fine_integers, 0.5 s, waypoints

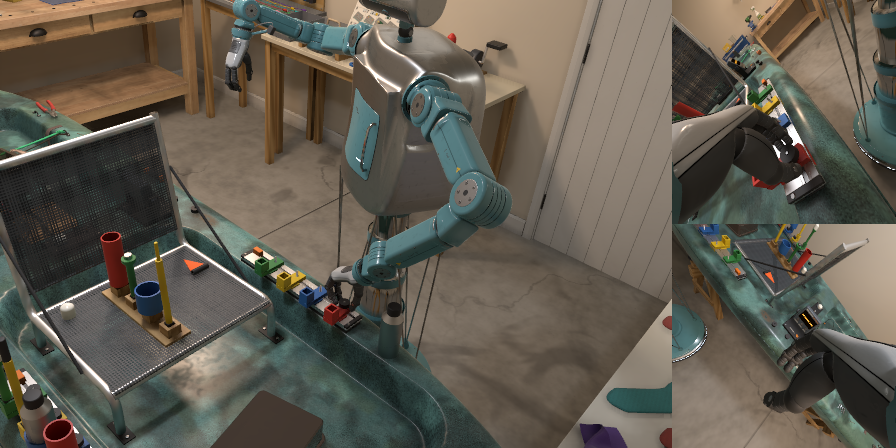R 363 -459 308, -23 -20 -95, 73 61 -31, 44, tips 15 17 125, 23 76 125, 7 76 126. L 239 323 30, -1 0 -100, -56 83 1, 30, tips 15 -24 125, 24 -69 126, 6 -69 125. Base. Camera 662 1452 1066, -27 -79 -55, -96 28 6
36285,-45909,30781,-12579,-27029,4259,4375,1511,1738,12453,2344,7608,12519,670,7618,12564,23946,32337,3050,9250,-29967,-66,2976,1513,-2449,12482,2352,-6924,12554,633,-6926,12549,0,0,0

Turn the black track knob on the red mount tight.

36249,-45905,30762,-12757,-26984,4180,4364,1517,1744,12454,2439,7574,12517,667,7586,12560,23916,32268,3056,13136,-28449,-30,778,1521,-3031,12489,2353,-6109,12559,633,-6426,12549,3,5,11
